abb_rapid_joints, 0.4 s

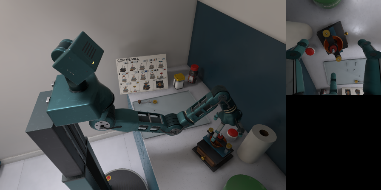R joints 3 61 77 -19 -101 -161, 656 -67 243, 0 -1 -100, -84 54 0, 146, tips 0 -82 153, 70 40 153, -70 40 153. Torso joints 701. Base. Camera 180 -501 991, 11 72 -68, 98 -19 -4
MoveAbsJ [3.0,61.2,76.7,-19.2,-101.1,-160.7], vmax, fine, tool0;
g_MoveTo 145.9;
Set_thumb [0.0,-82.0,153.2];
Set_index [70.0,40.4,153.0];
Set_middle [-70.0,40.4,153.3];
Set_torso [701.2];
Set_base [0.0,0.0,0.0];

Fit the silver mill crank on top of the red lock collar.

MoveAbsJ [2.3,60.9,78.2,-19.3,-102.0,-160.7], vmax, fine, tool0;
g_MoveTo 147.8;
Set_thumb [0.0,-81.1,152.6];
Set_index [71.3,41.5,152.3];
Set_middle [-71.5,41.7,152.6];
